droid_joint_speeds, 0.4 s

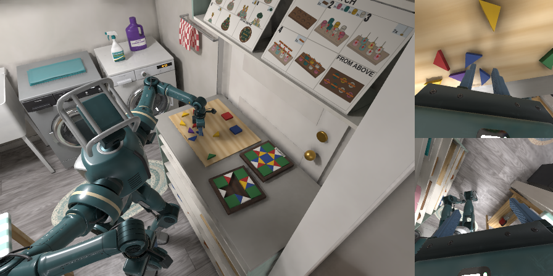R joints 10 120 17 113 -51 101 -152, 307 -370 314, 0 0 -100, 0 -100 0, 110. L joints 76 104 -83 121 -90 84 33, 285 468 66, -1 -1 -100, 29 -96 0, 36. Torso joints 368. Base. Camera 527 -572 1099, -13 69 -72, 98 19 0

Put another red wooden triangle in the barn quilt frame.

[0.00, 0.00, 0.00, 0.00, 0.00, 0.00, 0.00, 0.00, 0.07, 0.35, -0.21, -0.37, 0.04, -0.12, -0.06, 0.67, 0.001, 0.000, 0.000, 0.000]
